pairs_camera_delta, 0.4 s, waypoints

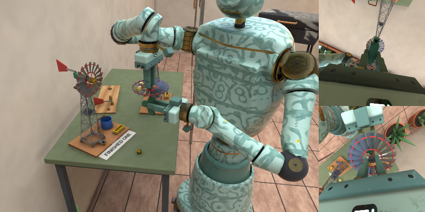R -34 -82 874, 0 86 52, -48 45 -75, 21. L -25 -7 915, -88 -22 43, -48 46 -75, 21. Base. Camera 729, 0 -86 -51

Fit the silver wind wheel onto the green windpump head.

R: position x=+4 y=+4 z=+1 rotation rx=-0.1 ry=+0.1 rz=-0.1 grip=-21 | L: position x=+0 y=-1 z=+0 grip=-21 | base forward=+0 left=+0 turn_left=+0.0
